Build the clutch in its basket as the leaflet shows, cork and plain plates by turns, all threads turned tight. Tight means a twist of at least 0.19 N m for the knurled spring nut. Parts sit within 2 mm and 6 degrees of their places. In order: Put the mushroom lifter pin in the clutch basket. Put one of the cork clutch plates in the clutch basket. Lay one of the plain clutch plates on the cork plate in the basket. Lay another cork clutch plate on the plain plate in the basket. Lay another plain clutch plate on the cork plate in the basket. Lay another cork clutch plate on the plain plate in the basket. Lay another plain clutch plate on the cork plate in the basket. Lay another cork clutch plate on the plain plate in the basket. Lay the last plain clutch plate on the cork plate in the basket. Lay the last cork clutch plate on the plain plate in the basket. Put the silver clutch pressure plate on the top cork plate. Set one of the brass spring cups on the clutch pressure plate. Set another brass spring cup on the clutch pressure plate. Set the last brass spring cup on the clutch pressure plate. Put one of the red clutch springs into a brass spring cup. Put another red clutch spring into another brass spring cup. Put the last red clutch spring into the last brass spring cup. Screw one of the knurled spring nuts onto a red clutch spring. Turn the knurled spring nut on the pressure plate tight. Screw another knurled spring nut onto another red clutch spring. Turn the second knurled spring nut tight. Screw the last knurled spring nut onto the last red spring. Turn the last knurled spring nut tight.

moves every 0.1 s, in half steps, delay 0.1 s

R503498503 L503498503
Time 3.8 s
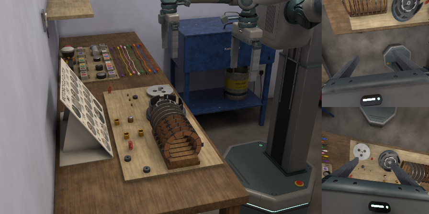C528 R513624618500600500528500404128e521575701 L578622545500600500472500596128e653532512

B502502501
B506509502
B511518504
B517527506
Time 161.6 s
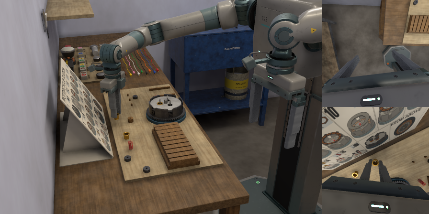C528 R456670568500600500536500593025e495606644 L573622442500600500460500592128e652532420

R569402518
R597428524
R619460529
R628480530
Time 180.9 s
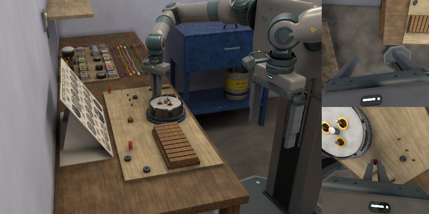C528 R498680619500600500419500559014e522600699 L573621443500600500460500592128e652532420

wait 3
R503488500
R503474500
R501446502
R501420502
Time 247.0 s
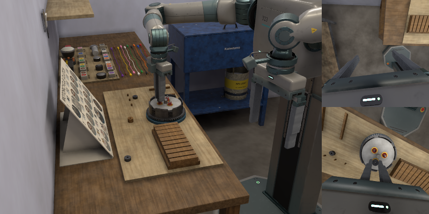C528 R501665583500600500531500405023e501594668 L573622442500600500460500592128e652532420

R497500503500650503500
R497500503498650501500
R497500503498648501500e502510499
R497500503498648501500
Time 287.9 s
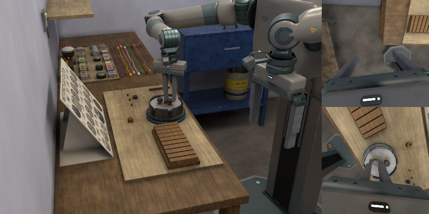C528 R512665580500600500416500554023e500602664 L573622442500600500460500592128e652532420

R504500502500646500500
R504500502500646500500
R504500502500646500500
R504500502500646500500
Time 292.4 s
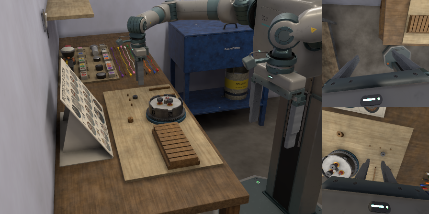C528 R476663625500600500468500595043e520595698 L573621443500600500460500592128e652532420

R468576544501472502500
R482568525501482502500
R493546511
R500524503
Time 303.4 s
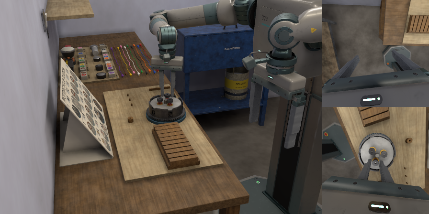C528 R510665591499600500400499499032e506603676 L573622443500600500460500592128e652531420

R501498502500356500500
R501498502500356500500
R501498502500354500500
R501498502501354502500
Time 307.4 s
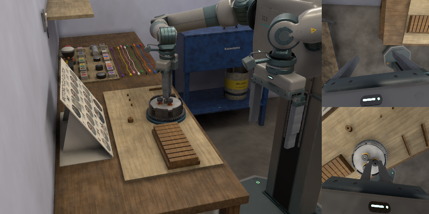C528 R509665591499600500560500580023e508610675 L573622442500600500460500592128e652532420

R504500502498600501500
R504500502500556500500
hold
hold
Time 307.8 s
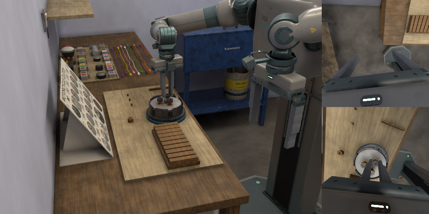C528 R510665591500600500593500537023e508611675 L573622443500600500460500592128e652532420

hold
hold
R504498502500454500510
R504498499500406500509
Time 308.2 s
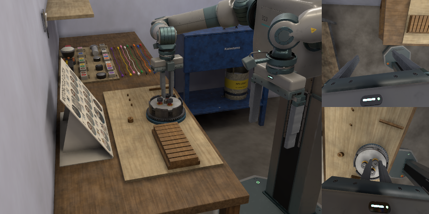C528 R510665591500600500593500536028e508611675 L573622443500600500460500592128e652532420

R503496500498368501500
R502496499498356501500
R501496502500354500500e495480504
R501498502500354500500
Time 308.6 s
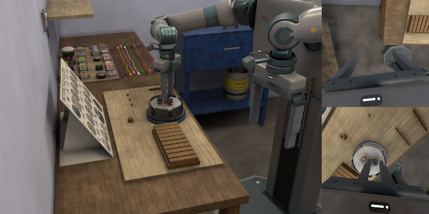C528 R510665591499600500548501588032e507609675 L573622443500600500460500592128e652532420

R501500502500354500500
R501498502500354500500
R503498500500354500500
R501498502500354500500e494480499
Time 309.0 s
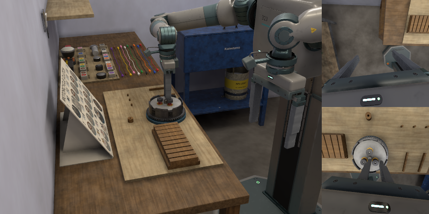C528 R510665591500600500468500595032e507606676 L573622443500600500460500592128e652531420

R501498502500354500500
R501498502500354500500
R501498502500354500500
R500498500498352501500
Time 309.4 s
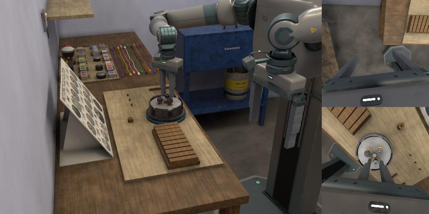C528 R510665591500600500409500541032e506603676 L573622443500600500460500592128e652532420

R501500502500352500500
R501500502500352500500e496484498
R501498502500354500500
R501498502500354500500
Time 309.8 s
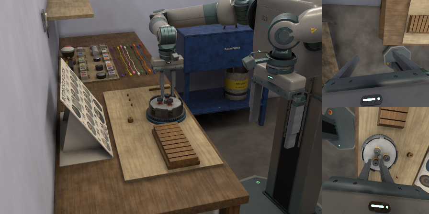C528 R510665591500600500408500460032e506601676 L573621443500600500460500592128e652532420

R503498500500354500500
R501498502500354500500
R501498502500354500500
R501500502500354500500e496484498
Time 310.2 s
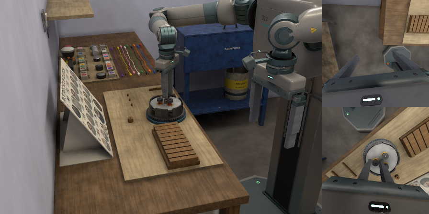C528 R510665591500600500467500406032e505600676 L573622443500600500460500592128e652532420

R503500500500352500500
R503498500500352500500
R501498502500352500500
R501498502500354500500
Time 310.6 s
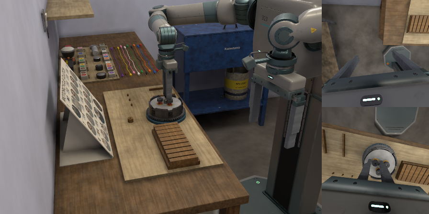C528 R510665591500600500547500412032e505597676 L573622443500600500460500592128e652532420

R501498502498354501500
R501498502498368501500e498488501
R501498502498444501500
R501498502500534500468
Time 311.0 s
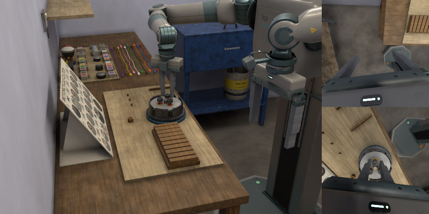C528 R510665591500600499596500471032e505596676 L573622443500600500460500592128e652532420

R501500502500606500500
R503500500500636500500e499508496
R503500500500644500500
R503500500500646500500
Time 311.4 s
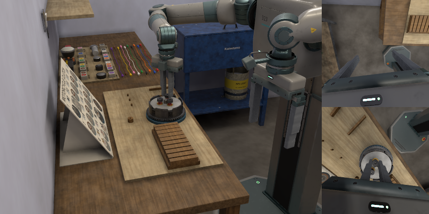C528 R510665591500600499569500428023e505597676 L573622443500600500460500592128e652532420

R503500500500648500500
R503500500499648498500
R504500502499648498500
R504500502499646498500e503512500
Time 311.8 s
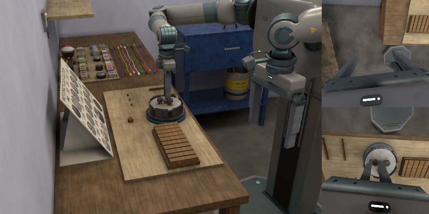C528 R510665591499600500494500400023e505600676 L573622443500600500460500592128e652532420

R504500502499646498500
R504500502499646498500
R504500502499646498500
R504500502499648498500e503512500
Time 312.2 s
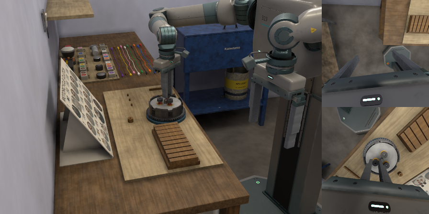C528 R510665591500600500422500437023e506602676 L573622443500600500460500592128e652532420

R504500502499648498500
R504500502500648500500
R504500502500646500500
R504500502500646500500
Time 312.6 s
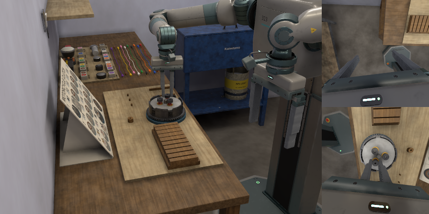C528 R510665591500600500401500515023e506604676 L573622443500600500460500592128e652532420

R504500502500646500500e502510499
R504500502500646500500
R504500502500646500500
R504500502500648500500
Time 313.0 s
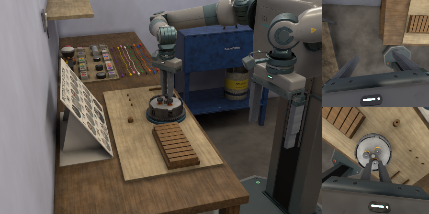C528 R510665591500600500444500583023e507605676 L573621443500600500460500592128e652532420

R504500502500648500500
R504500502498648501500
R504500502497646500500e506514501
R504500502497646500500
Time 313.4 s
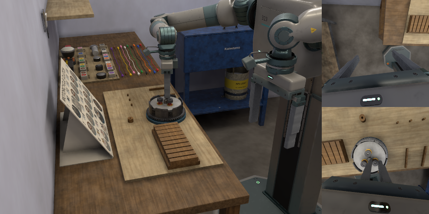C528 R510665591499600500523500597023e507609675 L573622443500600500460500592128e652532420

R504500502499646498500
R504500502499640498500
R504500502499600498500
R504500502499556498500
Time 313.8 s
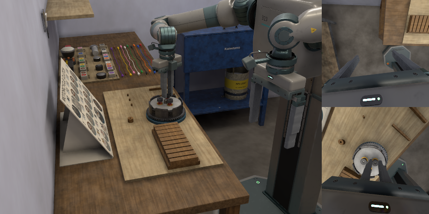C528 R510665591499600500586501551023e508611675 L573622443500600500460500592128e652532420

hold
hold
hold
hold
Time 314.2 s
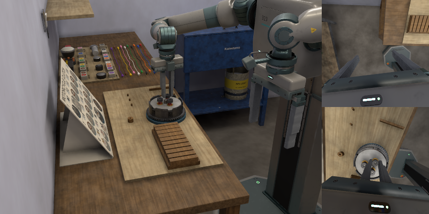C528 R510665591500600500593501536023e508611675 L573622443500600500460500592128e652532420

R503498500500454500510
R503498500502408499509e493484498
R503498500500368500500
R501498502500356500500
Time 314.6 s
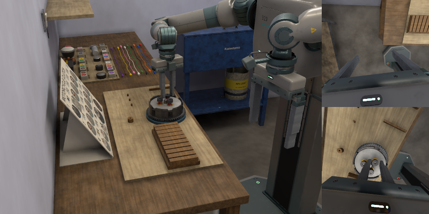C528 R510665591500600500579500561032e508610675 L573621443500600500460500592128e652531420

R501498502500354500500
R501498502500354500500
R501498502500354500500
R501498502500354500500e494482499
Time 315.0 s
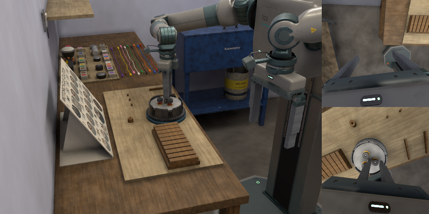C528 R510665591500600500509500600032e507608675 L573622443500600500460500592128e652531420

R501498502500354500500
R501498502500354500500
R501498502499354498500
R501498502499354498500
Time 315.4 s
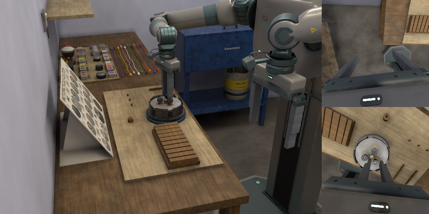C528 R510665591500600500433500574032e506605675 L573622443500600500460500592128e652532420

R501498502500354500500e496484501
R501498502498352501500
R501498502498352501500
R501500502500354500500
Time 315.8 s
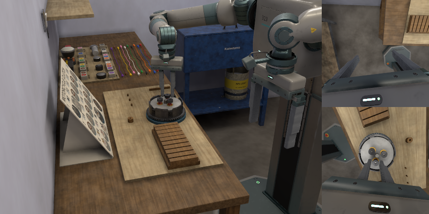C528 R510665591500600500400500501032e506603676 L573622443500600500460500592128e652532420

R501498502500354500500
R500498500500354500500e495484497
R501498502500354500500
R503500500500354500500
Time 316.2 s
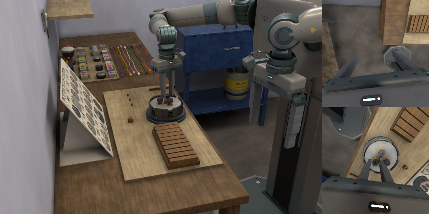C528 R510665591500600500432500427032e505600676 L573622443500600500460500592128e652532420

R501498502500354500500
R503498500500352500500
R501498502500352500500e497488500
R501498502500354500500
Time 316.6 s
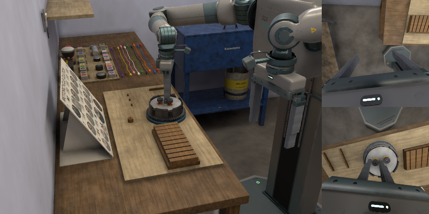C528 R510665591500600500508500400032e505599676 L573621443500600500460500592128e652532420

R501498502500354500500
R501498502500354500500
R501500502500354500500e496486498
R501500502500368500500
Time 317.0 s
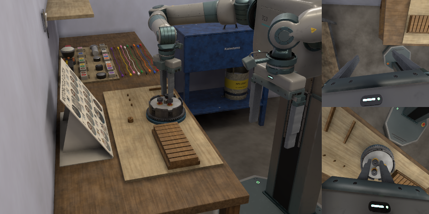C528 R510665591500600500579500438032e505597676 L573622443500600500460500592128e652532420

R501498502500444500500
R503498500500534500468
R503498500500606500500
R503500500500636500500
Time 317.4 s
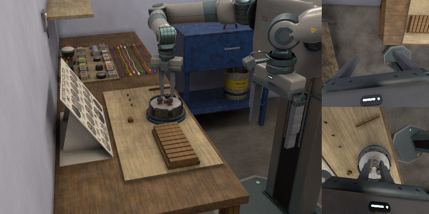C528 R510665591500600500592500460023e505597676 L573622443500600500460500592128e652532420

R503500500500644500500e502510499
R503500500500646500500
R503500500500646500500
R503500500500648500500
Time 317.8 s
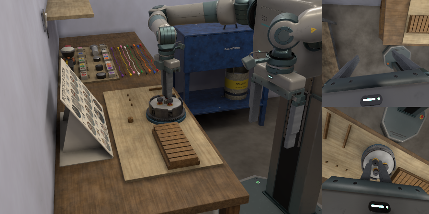C528 R510665591500600500534500406023e505598676 L573621443500600500460500592128e652531420

R503500500500646500500
R503500500500646500500e500510497
R503500500500646500500
R503500500500648500500
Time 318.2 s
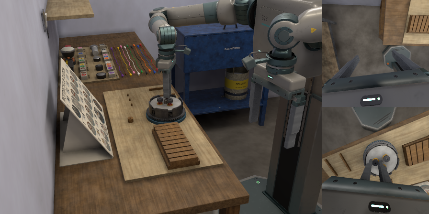C528 R510665591500600500454500411023e506600676 L573622443500600500460500592128e652531420

R503500500502648499500
R503500500502648499500
R503500500500646500500e500512497
R503500500500646500500
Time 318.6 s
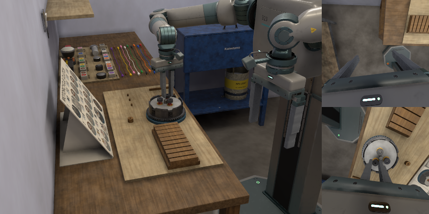C528 R510665591500600500403500474023e506603676 L573621443500600500460500592128e652532420

R503500500500646500500
R503500500500646500500
R503500500500646500500
R503500500500648500500e502510499
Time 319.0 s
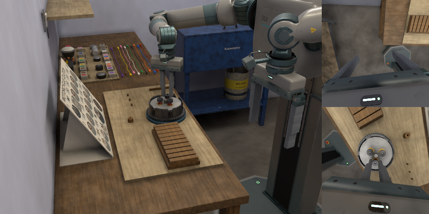C528 R510665591500600500415500553023e506605675 L573621443500600500460500592128e652532420

R503500500500648500500
R503500500500648500500
R503500500500646500500
R503500500500646500500
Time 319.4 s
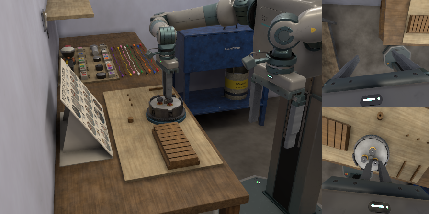C528 R510665591500600500482500598023e507607675 L573621443500600500460500592128e652531420

R503500500500646500500
R503500500500646500500e503516497
R503500500500646500500
R503500500500640500500
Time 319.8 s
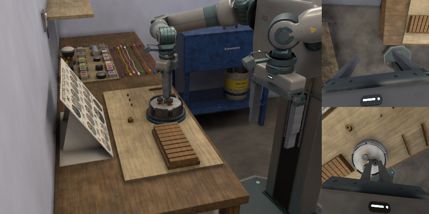C528 R510665591500600500560500580023e508610675 L573622443500600500460500592128e652532420

R503500500500602500500
hold
hold
hold
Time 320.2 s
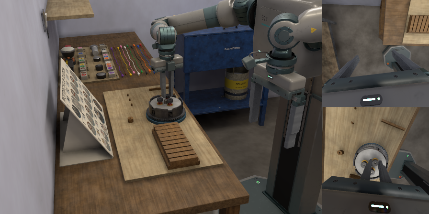C528 R510665591500600500593500537023e508611675 L573621443500600500460500592128e652532420

hold
R503500500500500500500
hold
hold
R503498500500454500510
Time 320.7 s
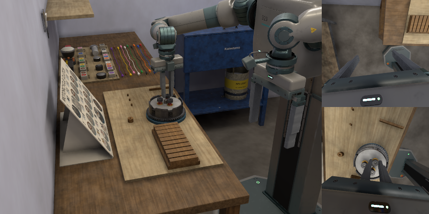C528 R510665591500600500593500536023e508611675 L573621443500600500460500592128e652532420

R504498502500406500509
R503496503500368500500e494480502
R501496504500356500500
R500498503500354500500
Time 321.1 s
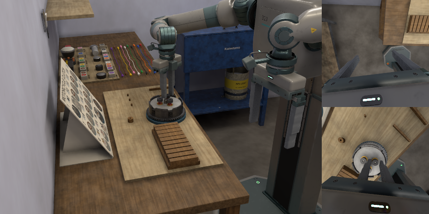C528 R510665591500600500557500582032e507609675 L573622442500600500460500592128e652532420

R501498502500354500500
R500498500500354500500
R501498502498354501500e497482500
R501498502500354500500
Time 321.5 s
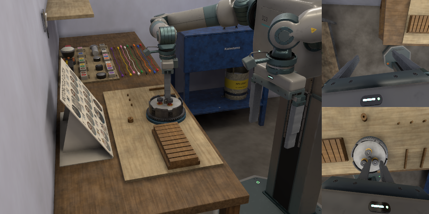C528 R510665591500600500478500598032e507607675 L573621443500600500460500592128e652532420

R501498502500354500500
R501498502500354500500
R501500502499354498500
R501500502499354498500e497484503
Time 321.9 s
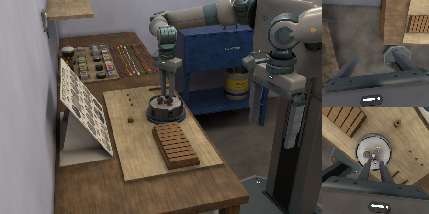C528 R510665591500600500414500550032e506605676 L573622443500600500460500592128e652531420

R501498502500354500500
R501498502500354500500
R503498500500352500500
R501498502500352500500
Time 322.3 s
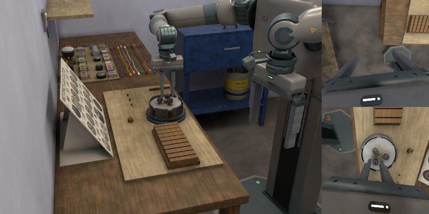C528 R510665591500600500404500470032e506602676 L573622443500600500460500592128e652532420

R501498502500354500500e497484503
R501498502500354500500
R503500500500354500500
R503498500500354500500
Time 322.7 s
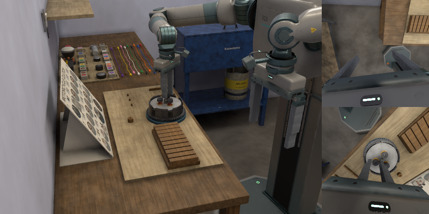C528 R510665591500600500457500410032e505600676 L573621443500600500460500592128e652532420

R501500502500354500500
R501498502500354500500e497486500
R501498502500352500500
R501498502500352500500
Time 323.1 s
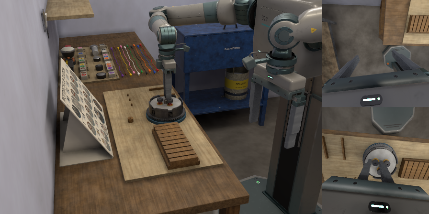C528 R510665591500600500537500407032e505598676 L573621443500600500460500592128e652531420

R501498502500354500500
R501500502500354500500
R501498502500368500500e496486495
R501498502500444500500
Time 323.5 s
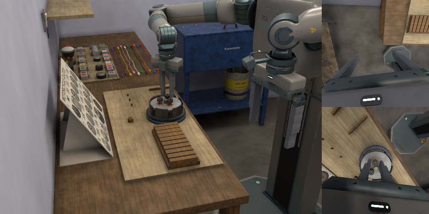C528 R510665591500600500593500464032e505596676 L573622443500600500460500592128e652531420

R501498502500534500468
R503500500500606500500
R503500500501636502500
R503498500500644500500e500510497
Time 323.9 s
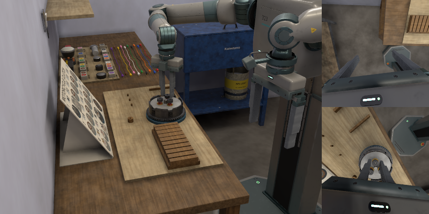C528 R510665591500600500576500435032e505597676 L573622443500600500460500592128e652531420

R501498502500646500500
R501498502500646500500
R501500502500648500500
R501500502500648500500
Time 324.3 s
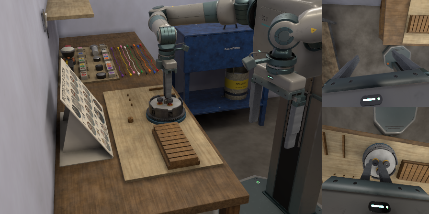C528 R510665591500600500504500400023e505599676 L573622442500600500460500592128e652532420

R501500502500648500500e500508497
R501500502500646500500
R501500502500646500500
R503500503500646500500
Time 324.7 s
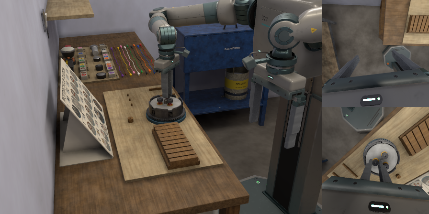C528 R510665591500600500429500430023e505601676 L573622442500600500460500592128e652532420

R503500503500646500500
R503500503500646500500
R503500503500646500500
R503500503500648500500e502510499
